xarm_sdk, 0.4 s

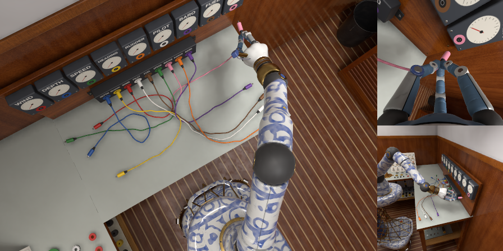R 680 -368 1051, 89 -18 -43, 5 -88 47, 0, tips 0 -7 148, 3 3 148, -7 5 148. Base. Camera 342 50 2018, 16 -9 -98, -50 -87 0
arm.set_servo_cartesian([679.9, -367.8, 1051.1, 132.6, -50.6, 43.2])
arm.set_gripper_position(0)
arm.move_thumb(0.0, -6.7, 148.3)
arm.move_index(3.4, 3.2, 147.8)
arm.move_middle(-7.1, 5.0, 148.5)
base.move(0.0, 0.0, 0.0)

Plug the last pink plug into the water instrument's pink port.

arm.set_servo_cartesian([705.9, -383.2, 1080.7, 137.3, -48.5, 51.9])
arm.set_gripper_position(15)
arm.move_thumb(0.0, 5.8, 142.3)
arm.move_index(-8.6, -4.8, 140.3)
arm.move_middle(6.9, -4.0, 140.0)
base.move(0.1, 0.0, 0.0)
